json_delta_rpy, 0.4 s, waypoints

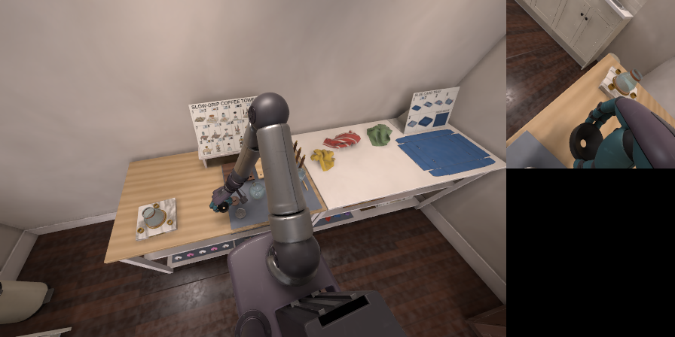R 398 157 122, 1 -1 -100, -8 100 -1, 50, tips 15 14 125, 24 79 126, 6 80 125, -10 42 56, -22 42 51. Base. Camera 13 130 920, 57 -19 -80, -32 -95 0

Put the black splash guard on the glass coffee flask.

{"arm": {"position": {"x": 39.9, "y": 159.2, "z": 25.9}, "rotation": {"roll": 0.4, "pitch": -0.5, "yaw": 2.4}, "grip": 0.37, "thumb": {"thumb_x": 0.2, "thumb_y": 14.8, "thumb_z": -2.1}, "index": {"index_x": -0.8, "index_y": -7.2, "index_z": -0.6}, "middle": {"middle_x": 0.0, "middle_y": -7.9, "middle_z": -2.1}, "ring": {"ring_x": -0.2, "ring_y": 0.2, "ring_z": -0.1}, "little": {"little_x": 0.4, "little_y": 0.0, "little_z": -0.2}}, "base": {"forward": -0.1, "left": 0.2, "turn_left": 0.0}}
